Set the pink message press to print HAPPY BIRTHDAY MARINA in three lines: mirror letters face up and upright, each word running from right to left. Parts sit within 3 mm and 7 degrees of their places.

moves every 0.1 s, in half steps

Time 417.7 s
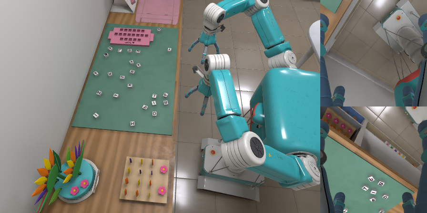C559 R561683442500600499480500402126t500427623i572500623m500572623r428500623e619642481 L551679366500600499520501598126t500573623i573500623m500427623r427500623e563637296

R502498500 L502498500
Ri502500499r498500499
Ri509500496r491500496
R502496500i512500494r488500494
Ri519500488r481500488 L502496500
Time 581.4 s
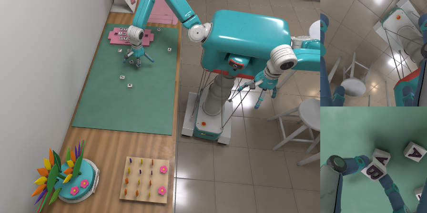C559 R470730471500600500495500600022t500484623i589500614m500519623r412500615e506636518 L610679374501600500403501523126t500573623i573500623m500427623r427500623e681637384

R438500603500504500500e518504526
R449500588500504500500e511482487
R459498571e504476472
R463498562502502501500e497492488
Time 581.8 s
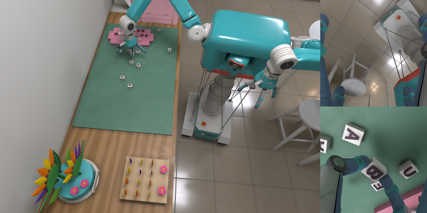C559 R460730488500600499498501600022t500484623i589500614m500519623r412500615e509634518 L610679374501600500403501523126t500573623i573500623m500427623r427500623e681638384

R457500572500502502500
R445500591500504500500
R438498603500504500500
R436498605502504501500
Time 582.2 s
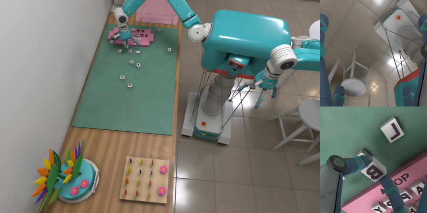C559 R448730508500600499500501600022t500484623i589500614m500519623r412500615e506638521 L610679374501600500403501523126t500573623i573500623m500427623r427500623e681637384

R436498605502504501500
R434498606500504500500
R437500601500504500500
R442502594502504501500
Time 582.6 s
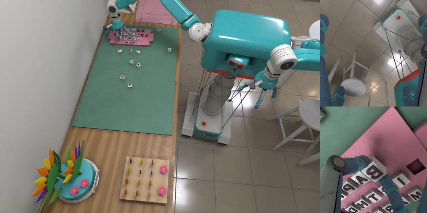C559 R434731531501600499504501600022t500484623i589500614m500519623r412500615e499649522 L610679374501600500403501523126t500573623i573500623m500427623r427500623e681637384

R452502577502504501500
R464506556e470558495
R477504534e483542496
R491502516
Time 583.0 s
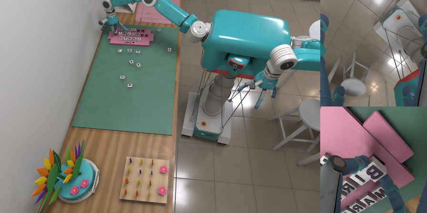C559 R426733543500600500506500600022t500484623i589500614m500519623r412500615e492660521 L610679374501600500403501523126t500573623i573500623m500427623r427500623e681637384

hold
hold
hold
R506504499
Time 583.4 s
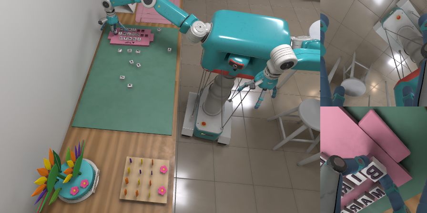C559 R426733544500600500506500600022t500484623i589500614m500519623r412500615e492661520 L610679374501600500403501523126t500573623i573500623m500427623r427500623e681638384

R510510498
R508510500
R502510501
R500508500
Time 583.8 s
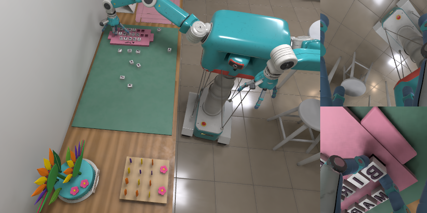C559 R428736543500600500506500600022t500484623i589500614m500519623r412500615e492660521 L610679374501600500403501523126t500573623i573500623m500427623r427500623e681638384

R500506498
hold
hold
R500498502
hold
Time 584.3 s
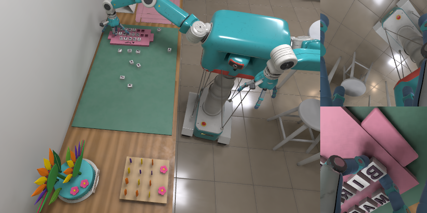C559 R428736543500600500506500600022t500484623i589500614m500519623r412500615e492661521 L610679374501600500403501523126t500573623i573500623m500427623r427500623e681638384

Rm500497500r497500497
Rt500501500m500499500r499500499
Rt500499500m500501500r499500500
Rt500497500m500502499
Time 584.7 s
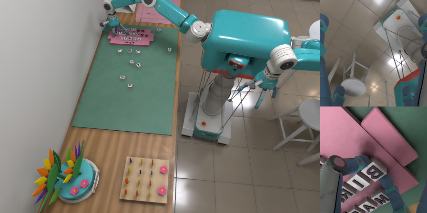C559 R428736543500600500506500600023t500483623i589500614m500520624r412500616e492661521 L610679374501600500403501523126t500573623i573500623m500427623r427500623e681638384

Rt500496500m500503500
Rm500503500
Rm500501500r502500501
Rt500498500i502500499r498500499
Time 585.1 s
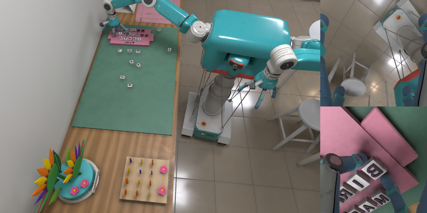C559 R428736543500600500506500600030t500479623i589500614m500522623r412500615e492661521 L610679374501600500403501523126t500573623i573500623m500427623r427500623e681638384

R500496500t500497500i503500498m500501500r497500498
R500482502
R502468500t500498500i503500498m500502500r496500497
R506458482i503500497r496500497
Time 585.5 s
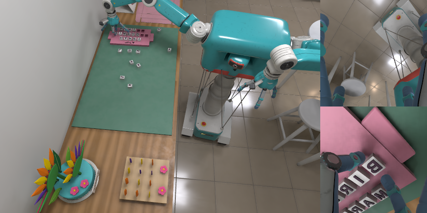C559 R427734543500600500506500600033t500477623i592500612m500523623r409500613e493659521 L610679374501600500403501523126t500573623i573500623m500427623r427500623e681638384

R511460460i503500497r496500496
R517474430i503500498
R522490409r497500497
R525498394r498500498
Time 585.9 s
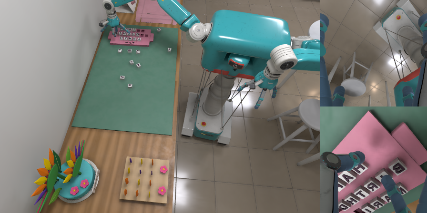C559 R431727529500600501505499600035t500476623i595500610m500524623r407500612e497649520 L610679374501600500403501523126t500573623i573500623m500427623r427500623e681638384

R525498387r498500498
R527498385
R526498383r498500498
R526496383498502499500r498500498
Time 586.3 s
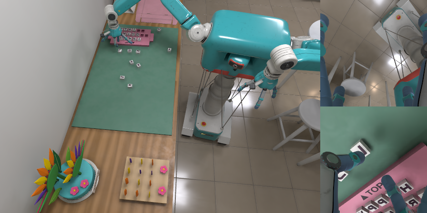C559 R436727504500600501505499600035t500476623i596500608m500524623r409500613e499643516 L610679374501600500403501523126t500573623i573500623m500427623r427500623e681638384

R527494385
R525490385
R525488387r496500497
R523486396
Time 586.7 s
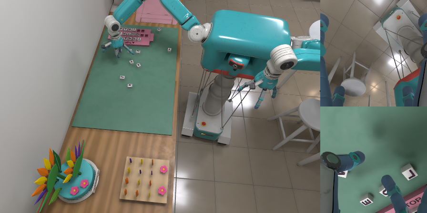C559 R441726479500600500506500600035t500476623i596500608m500524623r410500614e497641511 L610679374501600500403501523126t500573623i573500623m500427623r427500623e681638384

R521488407
R517490430r497500497
R510494455r497500497
R505494478r497500497
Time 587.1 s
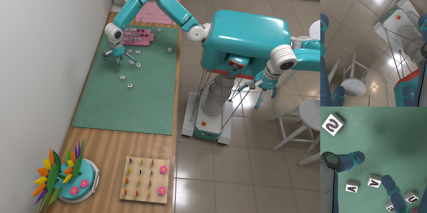C559 R445724463500600500506500600035t500476623i596500608m500524623r407500611e494643507 L610679374501600500403501523126t500573623i573500623m500427623r427500623e681638384

hold
R500498500
hold
R501498504 B499500500
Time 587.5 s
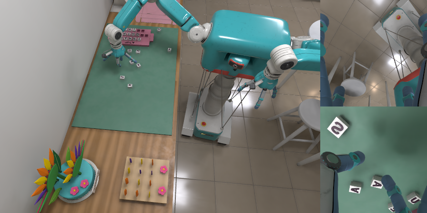C559 R445724462500600500506500600035t500476623i596500608m500524623r407500611e494643506 L610679374501600500403501523126t500573623i573500623m500427623r427500623e681638384

B492500492
B478500477
R500496508 L500494508 B464501457
R501496514 L499492513 B453501442
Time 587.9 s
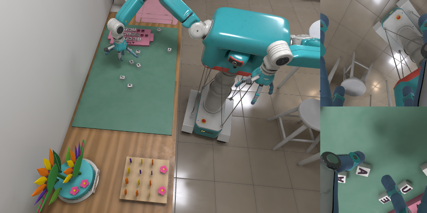C559 R447724480500600501511499599035t500476623i596500608m500524623r407500611e499643522 L608679383501600500404501528126t500573623i573500623m500427623r427500623e679638389

B446501433
R500498500 L500500498 B443500425
B445500422
L500496502 B451499425
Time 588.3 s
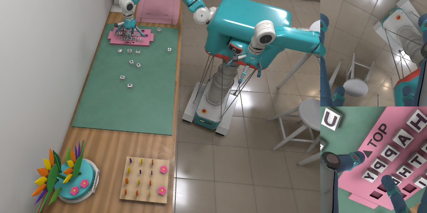C559 R458724529500600500526500597035t500476623i596500608m500524623r407500611e515643562 L602679410501600500409501542126t500573623i573500623m500427623r427500623e673638405

B462498433
B476497447
L499500494
R499498494
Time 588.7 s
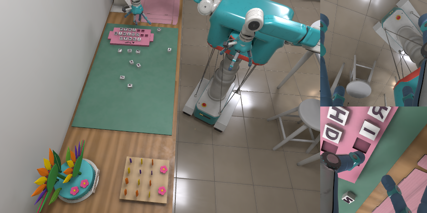C559 R467724560500600500537500593035t500476623i596500608m500524623r407500611e527643586 L596679425501600499415501552126t500573623i573500623m500427623r427500623e665637411

R499498494 L501500496
R501498498 L504498499
hold
hold
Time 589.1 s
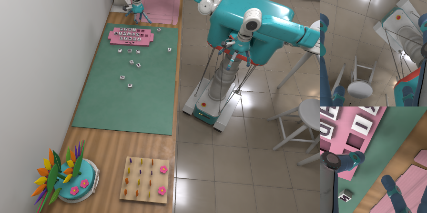C559 R467724562500600500538500593035t500476623i596500608m500524623r407500611e528643587 L595679425501600499415501553126t500573623i573500623m500427623r427500623e665638411

R500498498
hold
hold
hold
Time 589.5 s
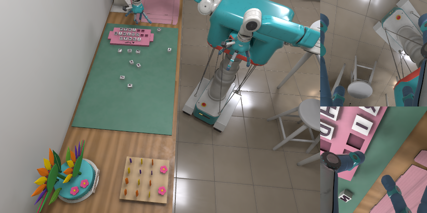C559 R467724561500600500538500593035t500476623i596500608m500524623r407500611e528643587 L595679425501600500415501553126t500573623i573500623m500427623r427500623e665638411

R502498481500494500500 B500500500
R503500458500488500500
R503504434500482500500
R504506411500476500500
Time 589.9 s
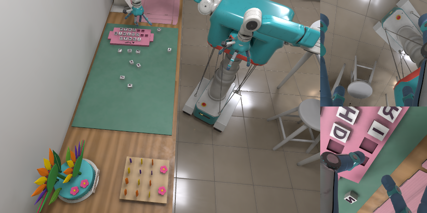C559 R467725553500600500530500595035t500476623i596500608m500524623r407500611e525645586 L595679425501600500415501553126t500573623i573500623m500427623r427500623e665638411

R504506394500472500500
R505504390499470502500
R505504388499470502500
R504504386500470500500
